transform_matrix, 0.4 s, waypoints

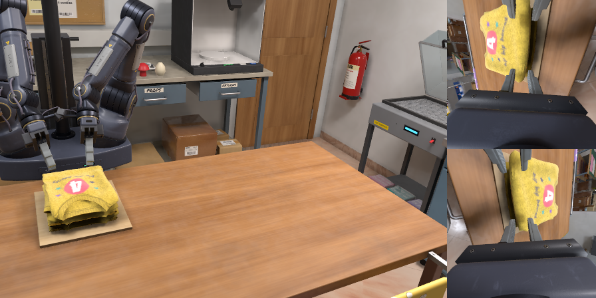R 386 -74 91, 67 22 -71, 73 -3 69, 26. L 385 36 89, 68 -12 -72, -73 3 -69, 26. Base. Camera 1555 -119 672, -80 42 -42, 44 90 7
right matrix: -0.127 0.728 0.674 0.386 0.976 -0.030 0.216 -0.074 0.177 0.685 -0.706 0.091; gripper: 0.026
left matrix: -0.103 -0.727 0.679 0.385 -0.992 0.029 -0.120 0.036 0.068 -0.686 -0.725 0.089; gripper: 0.026
base: 0.000 0.000 0.000

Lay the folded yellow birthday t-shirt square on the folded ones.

right matrix: -0.107 0.798 0.593 0.379 0.976 -0.031 0.218 -0.074 0.192 0.601 -0.776 0.108; gripper: 0.034
left matrix: -0.096 -0.795 0.599 0.379 -0.993 0.032 -0.116 0.037 0.073 -0.606 -0.792 0.106; gripper: 0.034
